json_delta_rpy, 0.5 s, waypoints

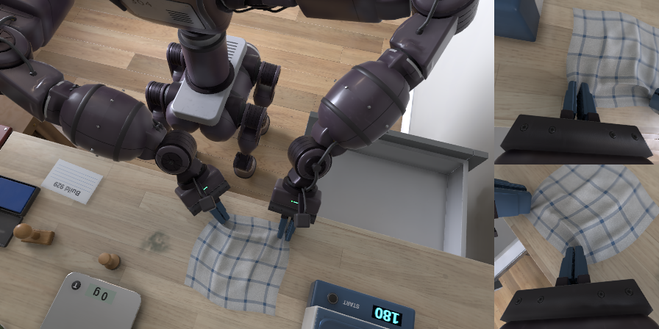R 643 288 933, 36 57 -74, 84 -54 -1, 2. L 636 432 933, 67 -3 -74, -3 -100 1, 6. Camera 813 417 1625, -40 -14 -91, -29 96 -2

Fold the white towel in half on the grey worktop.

{"right": {"position": {"x": -3.8, "y": -1.7, "z": 15.0}, "rotation": {"roll": -0.2, "pitch": 0.2, "yaw": 0.0}, "grip": 0.00}, "left": {"position": {"x": -4.4, "y": -0.7, "z": 14.1}, "rotation": {"roll": -0.1, "pitch": 0.4, "yaw": 0.1}, "grip": 0.08}}
